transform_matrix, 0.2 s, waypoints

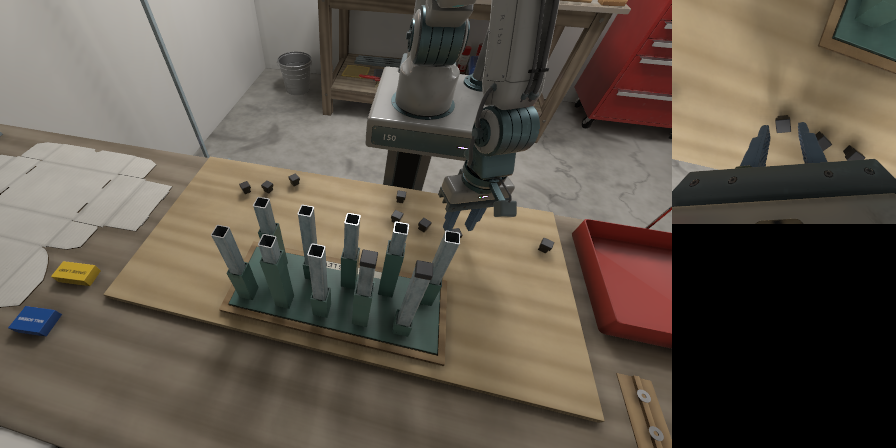R 424 110 61, 0 0 -100, 38 -92 0, 36. Base. Camera 873 -30 559, -61 -16 -77, -24 97 -1
matrix: 0.924 0.382 -0.001 0.424 0.382 -0.924 -0.002 0.110 -0.002 0.001 -1.000 0.061; gripper: 0.036
base: 0.000 0.000 0.000

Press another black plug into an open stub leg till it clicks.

matrix: 0.927 0.375 -0.004 0.424 0.375 -0.927 0.003 0.111 -0.003 -0.004 -1.000 0.045
